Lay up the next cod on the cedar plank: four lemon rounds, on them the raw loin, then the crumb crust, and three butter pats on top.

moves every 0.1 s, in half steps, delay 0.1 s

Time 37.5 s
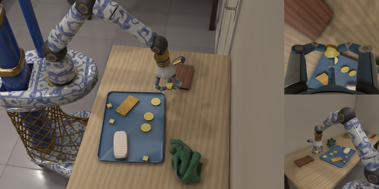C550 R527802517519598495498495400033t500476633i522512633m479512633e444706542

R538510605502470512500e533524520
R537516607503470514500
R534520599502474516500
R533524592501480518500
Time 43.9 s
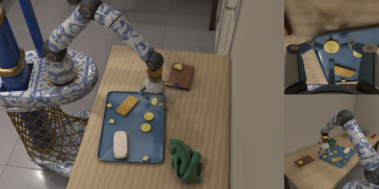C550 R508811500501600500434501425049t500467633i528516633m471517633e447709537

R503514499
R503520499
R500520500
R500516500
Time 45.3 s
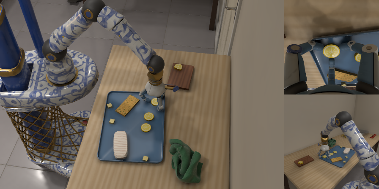C550 R509816499500600500434500425040t500472633i524514632m476514632e450711536

R500508500t500513494i483490491m516491491
Rt500514494i482490490m518490490
hold
R500502500t500511496i485492492
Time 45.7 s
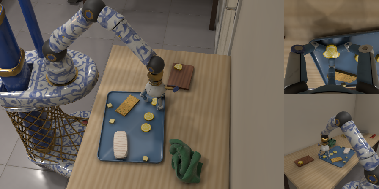C550 R509817499500600500434500425027t500477630i519511630m482510629e450711536

Rt500511495m514492492
Rt500511495i485491492
Rt500512494m514492492
Rt500511495m513493493
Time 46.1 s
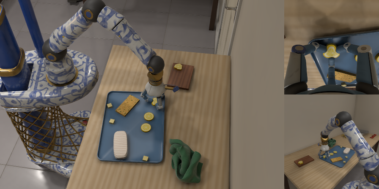C550 R509816499500600500434500425024t500479631i517510630m484509629e450711536

Rt500509496i488493493m511494495
R500502500t500507497i490494495m509495497
R500500500t500506498i492495497m507496498
R500496500t500505498i493496497m506497498
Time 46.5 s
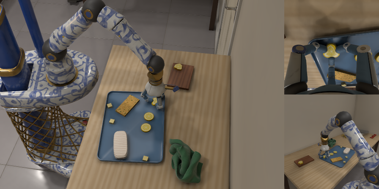C550 R509816499500600500434500425024t500479631i517510631m483509630e449711536

R500492500t500504499i494497498m505497499
R501484503t500503499i495497498m504498499
R502476505498500499500i496498499m503498499
R503472508497498492500t500503499i497498499
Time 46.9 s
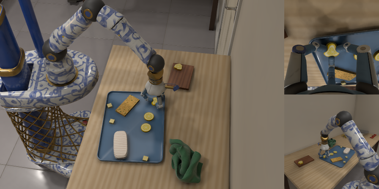C550 R509813500500600500434500425025t500478633i517510632m483510632e448710537

R506474511494496484500t500502499i498498499m502499499
R512474518492494479500i498498499
R518474523489492474500t500502499i498499499m502499499
R524476530488490471500m502499499
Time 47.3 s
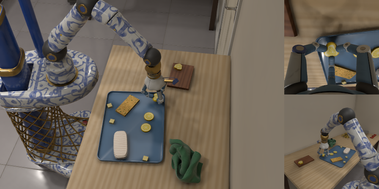C550 R511808502512599495437504422027t500478633i518510633m482511633e441704541

R528478536489488469500i498499499
R535480545488484471500
R543482553488480473500m502499499
R553488564491474481500
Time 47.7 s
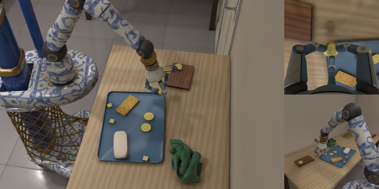C550 R518803511533594489447509416027t500478633i518511633m482511633e434700545

R563492572494470489500
R567500576494468498500
R566504576495468507500e544526510
R559510566497472516500m501499499e555538508
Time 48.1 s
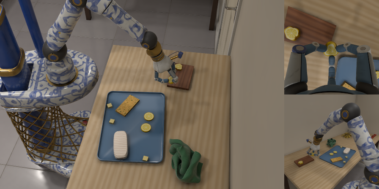C550 R532802526540591493467507406027t500478633i518511633m482511633e440703548

R553514555501478524500t500502499i499499499e564548508
R544518545502484531500e569558507
R536520537501486533500i499499499
R531522530502490531500t500499500i501500500m499500500
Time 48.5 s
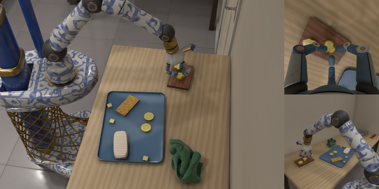C550 R541805537523597497480502402025t500479632i517510633m482511632e454715549

R522522525502492527500
R512514512502496516500i501501500
hold
hold
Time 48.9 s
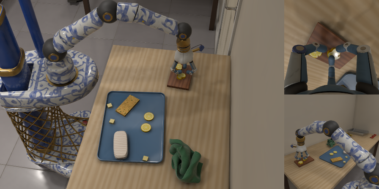C550 R545809541507600499484500401027t500478632i518511633m481511632e463724550

R500492500500500500500t500499500i501501500m499501500
R500484500t500493500i506503500m494503500
R494474493t500489501i510505501m491505501
R489468485499500497500
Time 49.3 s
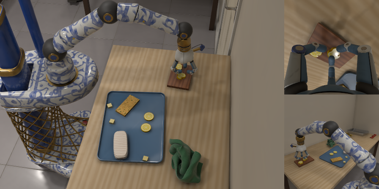C550 R545807541507600499485500401035t500474632i521513633m478512632e462723549

R483470478498502488500
R478476471499502478500t500499500
R470480463499504471500m499501500
R465482455496506468500
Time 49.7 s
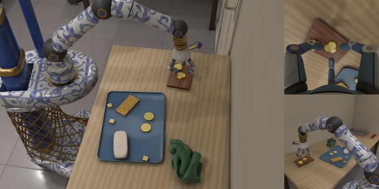C550 R541801536518598498484501401048t500467633i528516633m473516633e452712548

R459484448495508465500
R453486443493510465500
R445490431494512469500
R440492422493514475500
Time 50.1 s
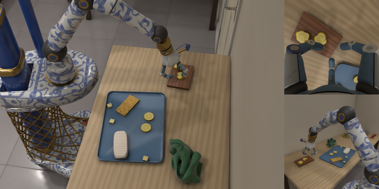C550 R533798524541591493478503402049t500468633i528516634m472516633e436701545

R438496415493516486500
R439500413495518496500
R439504413497518503500
R438508415499518508500
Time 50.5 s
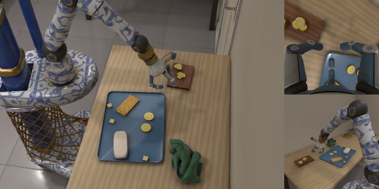C550 R521797507548586485467501406049t500468633i528516634m472516633e428697541

R443512419504516517500
R448516423509514525500
R457518432513512531500
R465518444514508534500
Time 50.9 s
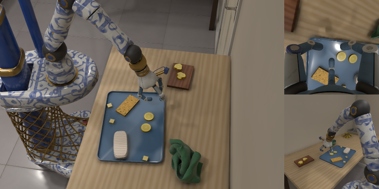C550 R508800490534592483457500410049t500468633i528516634m472516633e430698536

R472522453516506533500
R476524459517506531500
R481526468514504528500
R486528477514504523500
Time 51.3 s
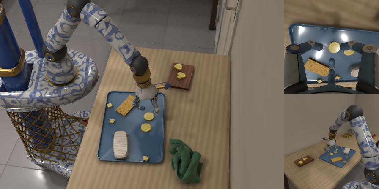C550 R502805480511599494453500412049t500468633i528516634m472516633e440705529

R490530487510502517500
R495528491506502511500
R499516497
hold
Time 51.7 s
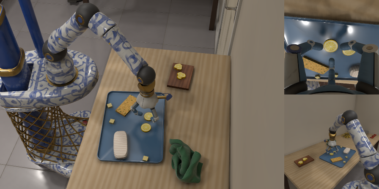C550 R500811478500600500451500413049t500468633i528516634m472516633e445711525

hold
hold
hold
R503508503
R504516506
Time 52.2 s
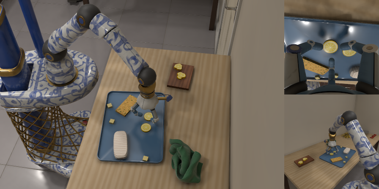C550 R500812478500600500451500413049t500468633i528516634m472516633e446711525

R502518505503498499500
R501518503
R500516500500500500500
R500514500
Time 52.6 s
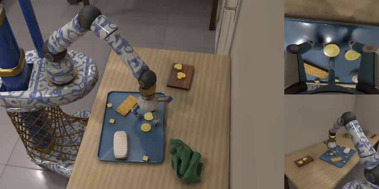C550 R501815479500600501452501412049t500468633i528516634m472516633e447712525

R498508499
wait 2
Rt500502499i497499500m502499500
R500506500t500508500i492496500m507496500
Rt500502500i497499499m503499499
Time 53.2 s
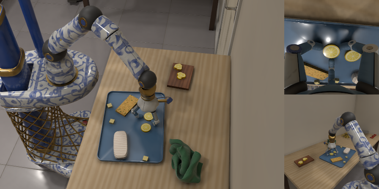C550 R501816479500600500452500412043t500471633i526514632m474515632e447712525

Rt500505497i491495496m509495496
Rt500513493i483491490m517490490
Rt500514493i482490489m519489489
Rt500512495i485492491m516491491
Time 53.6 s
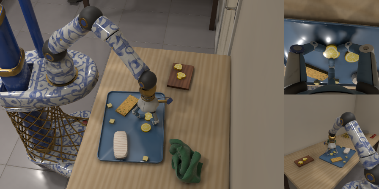C550 R501816479500600500452500412028t500477630i519510629m481511629e447712525

R500504500t500510496i486492493m514492493
R500508500t500510496
Rt500511495i487493494m513493493
R499506502t500512495i486493493m514492493
